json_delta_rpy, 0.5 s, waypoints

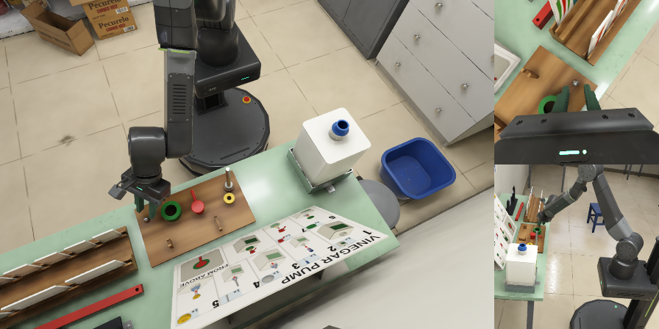R 536 -401 807, 28 -34 -90, -76 -65 0, 28. Camera 829 -269 1546, -38 21 -90, 42 91 4

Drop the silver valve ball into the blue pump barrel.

{"arm": {"position": {"x": 10.2, "y": -11.3, "z": -12.0}, "rotation": {"roll": 0.0, "pitch": 0.0, "yaw": 0.1}}}
